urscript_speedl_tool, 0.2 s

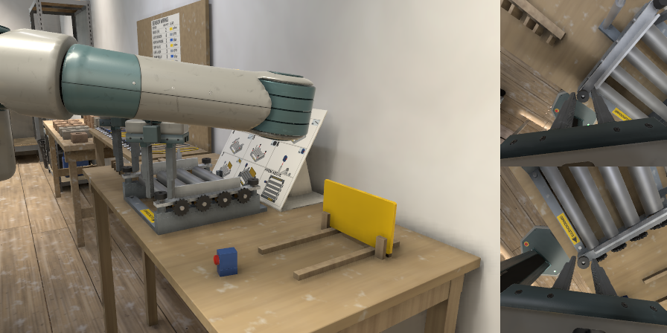R -203 276 860, 0 100 0, 99 0 -13, 38. L -349 276 1098, 0 100 -1, 98 0 -21, 38. Base. Camera 375, 0 24 97, 100 -1 0

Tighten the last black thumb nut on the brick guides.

speedl(in_tool([0.000, 0.000, 0.000, 0.00, -0.01, -1.98]), a=5) # right
rq_move(179) # right
speedl(in_tool([0.002, 0.000, 0.004, -0.01, 0.01, -2.02]), a=5) # left
rq_move(180) # left
set_base([0.000, 0.000, 0.00])
